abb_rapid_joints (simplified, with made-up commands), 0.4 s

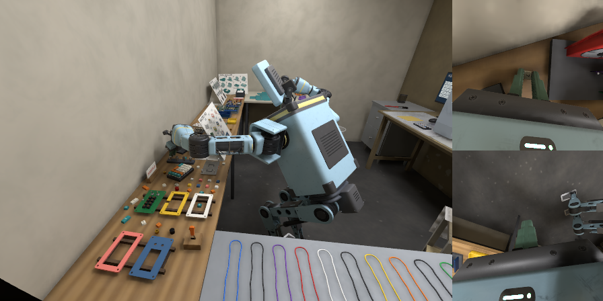R joints 159 70 -97 104 -74 110 138, 460 -413 192, -1 0 -100, -98 22 1, 0. L joints -48 118 79 81 79 -61 -147, 666 481 15, 45 8 -89, 18 -98 0, 18. Torso joints 243. Base. Camera -435 1009 645, 66 -60 -46, -68 -74 -1
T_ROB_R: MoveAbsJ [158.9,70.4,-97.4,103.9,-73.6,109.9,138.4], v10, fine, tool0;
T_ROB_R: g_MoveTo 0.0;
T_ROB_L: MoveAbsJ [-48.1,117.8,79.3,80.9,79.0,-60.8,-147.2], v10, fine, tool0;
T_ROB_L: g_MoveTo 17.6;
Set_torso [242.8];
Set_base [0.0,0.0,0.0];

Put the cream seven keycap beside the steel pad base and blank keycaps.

T_ROB_R: MoveAbsJ [159.0,70.4,-97.4,104.0,-73.5,110.0,138.4], v10, fine, tool0;
T_ROB_L: MoveAbsJ [-46.8,117.2,79.1,82.0,79.1,-62.2,-146.9], v20, fine, tool0;
T_ROB_L: g_MoveTo 0.0;
Set_base [0.1,-0.1,0.0];
